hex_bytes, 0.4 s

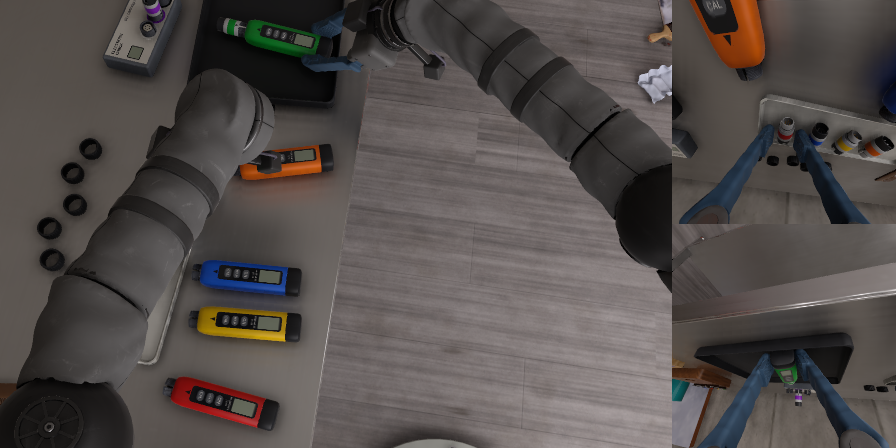R -18 769 551, -59 74 32, -27 19 -94, 34. L -232 773 330, -50 87 7, -14 0 -99, 31. Camera 798, 1 94 34, 100 -1 0

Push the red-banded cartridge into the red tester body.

8008008008008008009B7800800800800800800FF9
